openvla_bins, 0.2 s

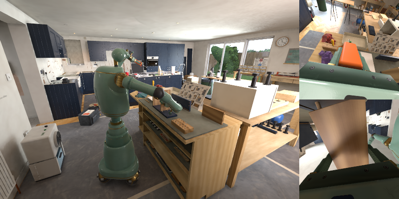R 165 11 1300, -39 -32 86, -92 13 -37, 104. L -158 -527 1778, 79 34 51, 41 31 -86, 42. Base. Camera 1431, -1 -95 -32

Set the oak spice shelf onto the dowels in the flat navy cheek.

128 129 128 128 128 128 216 128 128 128 128 128 128 74 128 128 128
